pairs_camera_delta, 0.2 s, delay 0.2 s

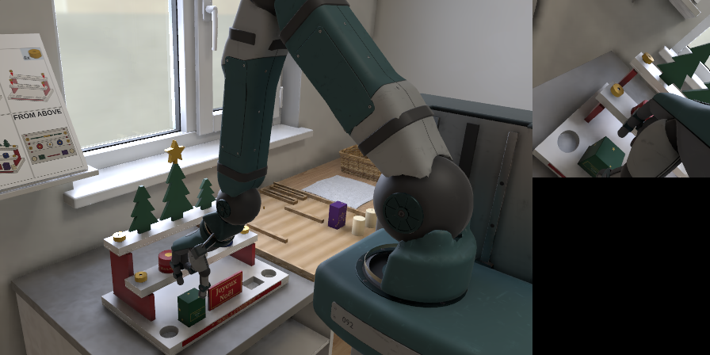R -149 212 917, -3 94 35, -76 -25 60, 32, tips 15 14 124, 15 79 126, 6 44 74. Base. Camera 1439, 3 -94 -35

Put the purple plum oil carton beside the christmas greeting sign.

position x=+0 y=-3 z=-7 rotation rx=-0.3 ry=-0.6 rz=+0.0 grip=+1 thumb thumb_x=+0 thumb_y=-1 thumb_z=+0 index index_x=+0 index_y=+0 index_z=+0 middle middle_x=+0 middle_y=+0 middle_z=+0 | base forward=+0 left=+0 turn_left=+0.0
